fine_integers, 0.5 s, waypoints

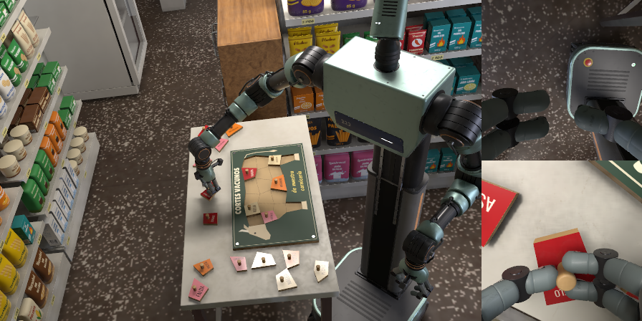R 315 -587 868, 0 0 -100, 16 99 0, 2, tips 0 -11 129, 12 9 130, -12 9 131. L 249 257 900, 0 0 -100, 0 -100 0, 18, tips 0 18 129, 12 -17 131, -12 -17 131. Base. Camera 1115 556 2375, -47 -54 -70, -67 74 -12
31474,-58659,86767,-2484,-31317,20,238,0,-1070,12932,1152,862,13039,-1152,894,13056,24884,25698,89955,-31370,29,7,1783,0,1812,12948,1151,-1681,13053,-1152,-1680,13053,0,0,0

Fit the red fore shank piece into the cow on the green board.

22360,-41317,88786,-10123,-29983,-209,27,0,-913,12870,1152,661,12934,-1151,728,12988,24847,25713,89962,-31375,28,-7,1822,0,1795,12945,1151,-1709,13067,-1151,-1708,13068,-4,3,1
